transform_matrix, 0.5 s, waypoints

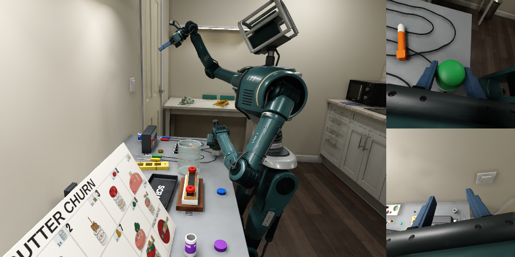R 533 -362 538, 82 7 -57, 8 -100 0, 59. L 218 -122 46, -7 -78 -63, -100 10 -1, 50. Base. Camera 421 1077 499, -6 -96 -28, -100 5 4
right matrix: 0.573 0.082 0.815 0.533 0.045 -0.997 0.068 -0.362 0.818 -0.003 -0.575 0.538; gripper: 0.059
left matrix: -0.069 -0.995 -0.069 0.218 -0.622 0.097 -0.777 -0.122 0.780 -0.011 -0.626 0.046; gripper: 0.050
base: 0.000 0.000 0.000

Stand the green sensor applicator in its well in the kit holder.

left matrix: 0.215 -0.943 0.253 0.314 -0.581 -0.331 -0.743 -0.095 0.785 0.013 -0.619 0.156; gripper: 0.043
